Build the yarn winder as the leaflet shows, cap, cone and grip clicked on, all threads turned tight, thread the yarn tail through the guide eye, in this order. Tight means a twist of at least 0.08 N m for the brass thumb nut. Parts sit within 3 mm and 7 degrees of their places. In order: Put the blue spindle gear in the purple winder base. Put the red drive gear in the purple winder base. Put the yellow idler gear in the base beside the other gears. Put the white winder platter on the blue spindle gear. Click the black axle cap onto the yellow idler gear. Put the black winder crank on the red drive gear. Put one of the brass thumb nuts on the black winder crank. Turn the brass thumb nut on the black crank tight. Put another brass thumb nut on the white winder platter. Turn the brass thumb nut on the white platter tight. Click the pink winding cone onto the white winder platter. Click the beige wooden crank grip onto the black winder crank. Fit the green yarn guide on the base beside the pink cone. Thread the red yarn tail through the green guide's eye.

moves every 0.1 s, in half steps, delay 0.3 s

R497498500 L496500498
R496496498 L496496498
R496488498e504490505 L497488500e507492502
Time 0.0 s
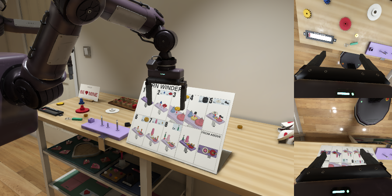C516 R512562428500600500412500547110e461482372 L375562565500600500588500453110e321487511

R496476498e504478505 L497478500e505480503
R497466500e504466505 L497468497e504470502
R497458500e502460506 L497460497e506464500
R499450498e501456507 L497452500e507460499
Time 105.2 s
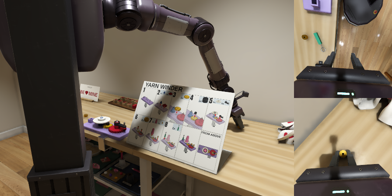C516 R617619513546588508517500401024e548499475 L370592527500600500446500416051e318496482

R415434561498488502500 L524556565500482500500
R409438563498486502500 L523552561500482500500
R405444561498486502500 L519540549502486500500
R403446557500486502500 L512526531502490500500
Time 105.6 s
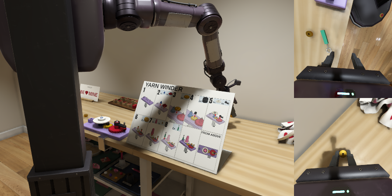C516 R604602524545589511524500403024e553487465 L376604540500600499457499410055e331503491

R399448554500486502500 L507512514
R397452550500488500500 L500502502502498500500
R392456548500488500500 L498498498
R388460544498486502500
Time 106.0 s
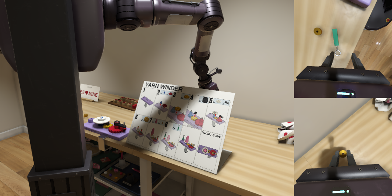C516 R585592536542589515534500406024e554486463 L379610549500600499465499406055e341507494

R386462540498486502500
R386466534500486500500
R381470524500488500500
R379474517500488500500e477502559 L498498496
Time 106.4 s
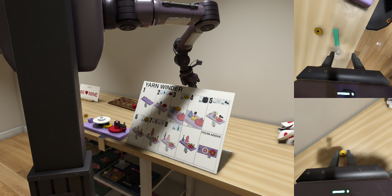C516 R561583547540590519543500410024e553486468 L379611549500600500465500406055e341507494

R378478509500486500500e473500560
R376482501500486500500e467504562
R375492487500486500500e467508560
R379498476500488500500e459502564
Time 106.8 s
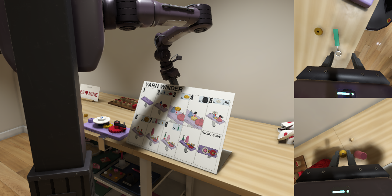C516 R535577552538590523552500415024e549487478 L379611549500600500465500406055e341507494

R380504464500488502500e454488567
R383508454500486500500e440474573
R389514442500486500500e428464576
R394518436500488500500e412460575
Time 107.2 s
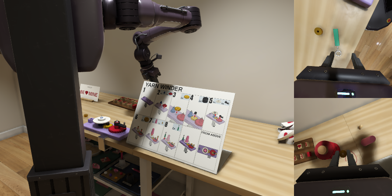C516 R507575549535590527561500421024e541488491 L379611549500600500465500406055e341507494

R402524427500488500500e394462576
R408528421500486500500e376472571
R411530417502486498500e363492561
R415532412502488498500e346496548
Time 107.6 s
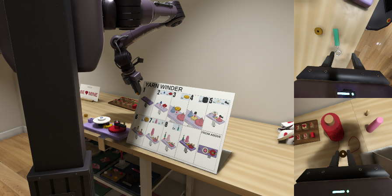C516 R483579537532589531569501428024e526480507 L379610549500600500465500406055e341507494

R421534410500488500500e341508531
R425532412500488500500e348524512
R433532417500488500500e352526496
R444528427502490498500e357514478
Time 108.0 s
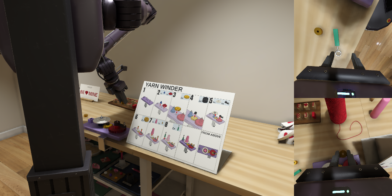C516 R464587519530589535576500435024e495477521 L379611549500600500465500406055e341507494

R465516454500494500500e409500479
Re473496491
hold
hold
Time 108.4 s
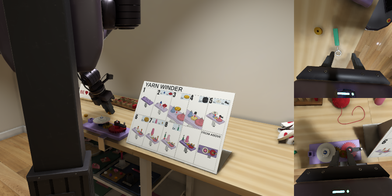C516 R450593502528588539581500442024e461481520 L379611549500600500465500406055e341507494

hold
hold
R500498496
R502500496
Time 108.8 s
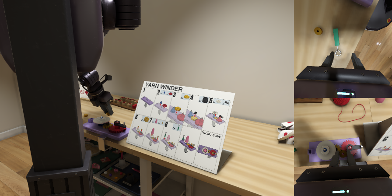C516 R450594502527588538581500442024e457481519 L379611549500600500465500406055e341507494

hold
hold
hold
hold
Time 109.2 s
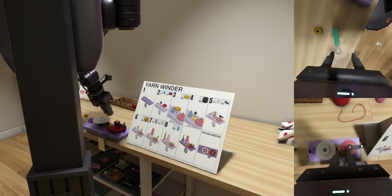C516 R450594501527588538581500442024e457481519 L379611549500600500465500406055e341507494

B501501496
B504505484
B508510466
B512514451
R498500502 B514516443
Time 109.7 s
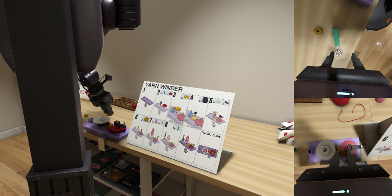C516 R450594501527588538581500442024e458481519 L379611549500600500465500406055e341507495

B515516442
B513514449
B509510463
B504505481
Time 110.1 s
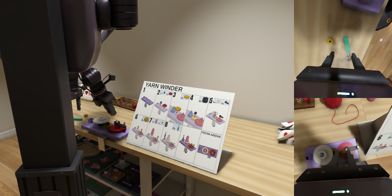C516 R456594502533588533571500429024e467481517 L393611560500600500450500413055e348507515

hold
hold
hold
hold
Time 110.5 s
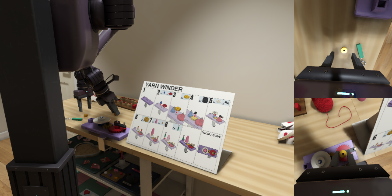C516 R459594502536588530564500423024e470481516 L402611566500600500442500418055e352507522

hold
hold
hold
hold
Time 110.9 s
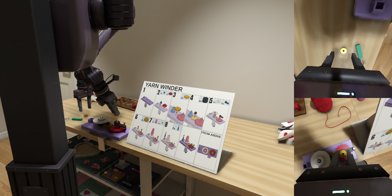C516 R459594501536588530564500423024e470481516 L402610565500600500442500418055e352507522

hold
R501502497
R502506499
R502510499
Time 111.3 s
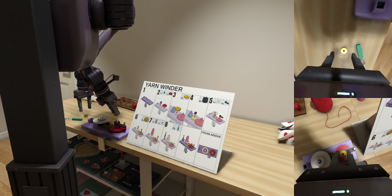C516 R459594501536588530564500423024e470481516 L402611565500600500442500418055e352507522

R501510497
R501510497
R501510497
R502510499
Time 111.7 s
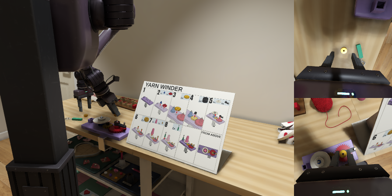C516 R459596502536588530564500423024e470482516 L402611565500600500442500418055e352507522

R502510499
R501510497
R499510498
R499510498
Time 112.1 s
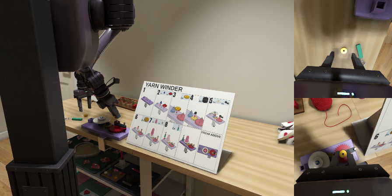C516 R459598502536588530564500423024e470484516 L402611565500600500442500418055e352507522

R501508497
R501508497
R499510498
R499510498
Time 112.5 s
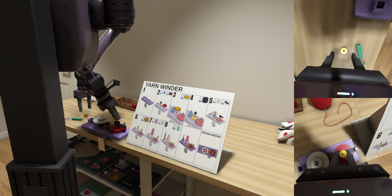C516 R459600502536588530564500423024e470486516 L402611565500600500442500418055e352507522

R501498497
hold
hold
hold
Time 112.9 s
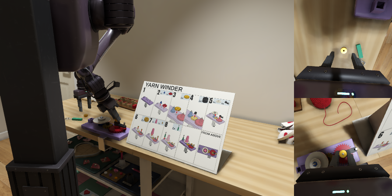C516 R460602502536588530564500423024e470487516 L402610565500600500442500418055e352507522

hold
hold
R499498498500500500510
R499498496500500500509
hold
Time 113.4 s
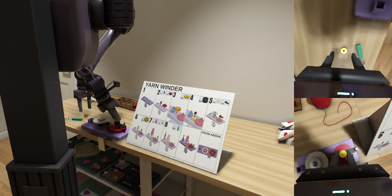C516 R460602502536588530564500423024e470487516 L402611565500600500442500418055e352507522

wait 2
R501500497
R502500499499496498500
R501498497488474495500
R499498498474450492500
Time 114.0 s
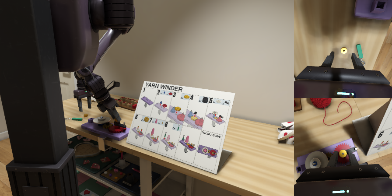C516 R459601502536588530564500423033e470487516 L402611565500600500442500418055e352507522

R499498498465432490500e553482502
R499498496463420491500e592506500
R501498496464416493500e602516490
R503500497466414492500e601524482
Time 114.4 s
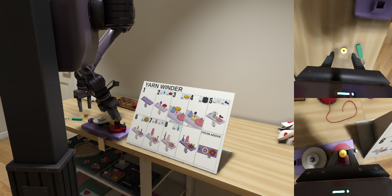C516 R459601502533591527582487444033e475484516 L402611565500600500442500418055e352507522

R501498497469414495500e595520476
R499500498472412497500e586516474
R497500497472410498500e578520469
R497500499475412500500e573520466
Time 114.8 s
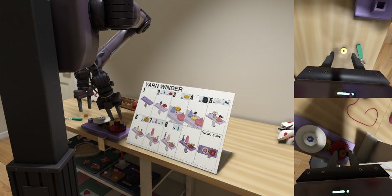C516 R459601502523595519596475509033e496488513 L402610565500600500442500418055e352507522

R499502498477410501500
R499504496478410503500e547500476
R499502498481410506500
R499502496483410507500e539506473
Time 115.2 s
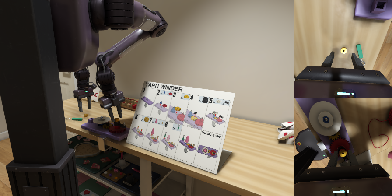C516 R459601502514598512574481565033e508492508 L402611565500600500442500418055e352507522

R497502497488418508500
R499502496490434507486
R499500498496462506500
R497500499499486503500
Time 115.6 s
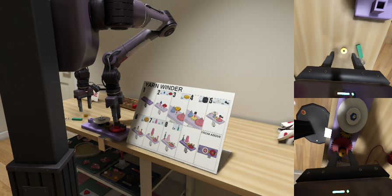C516 R459602501504600503507497600033e519492501 L402611565500600500442500418055e352507522

hold
R499498498
hold
hold
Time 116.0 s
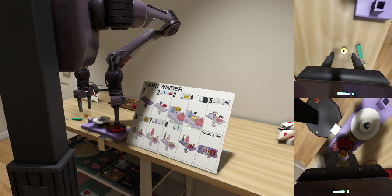C516 R459603501500600500483500599025e520490501 L402611565500600500442500418055e352507522

R501498497500500500494
hold
hold
R501498497500548500500
R501498497500594500500
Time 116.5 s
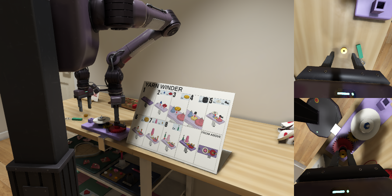C516 R459603501500600500483500599024e520490501 L402611565500600500442500418055e352507522

R501498497500608500500
R501498496500610500500
R501498496499610498500
R501498496499608498500e506518492
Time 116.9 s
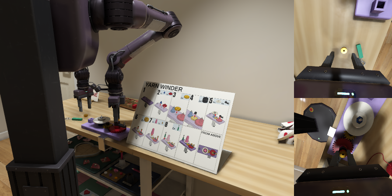C516 R459603501500600500528500596024e522494498 L402611565500600500442500418055e352507522

R501498496500608500500
R501498496500610500500
R501498496500610500500
R499498496500610500500e505518490
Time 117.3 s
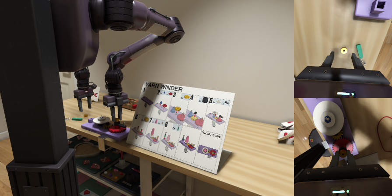C516 R459603501500600500590500543024e524499495 L402611565500600500442500418055e352507522

R499498496500610500500
R499498496500610500500
R499498496500610500500e505516490
R499498496501608502500
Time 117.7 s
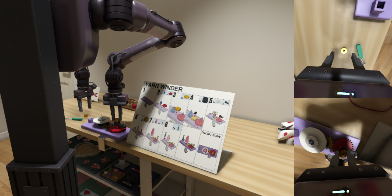C516 R459603501500600500592500460024e526504492 L402611565500600500442500418055e352507522

R499498496500608500500
R499500496500608500500e500512494
R499500496500610500500
R499500496500610500500
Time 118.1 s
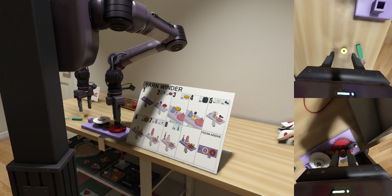C516 R459603501500600500531500405024e527508489 L402611565500600500442500418055e352507522

R499500496501610502500
R499500498501610502500e501512491
R499500498500608500500
R499500498500608500510
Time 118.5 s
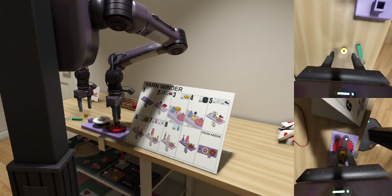C516 R459603501500600500459500409024e527510487 L402611565500600500442500418055e352507522

R499500498500610500508
R499500498500602500500e498510494
R499500498500562500500
R499498498500522500500
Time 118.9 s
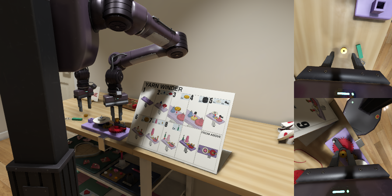C516 R459603501500600500402500480024e528514484 L402611565500600500442500418055e352507522

R497498499
hold
hold
R499498498
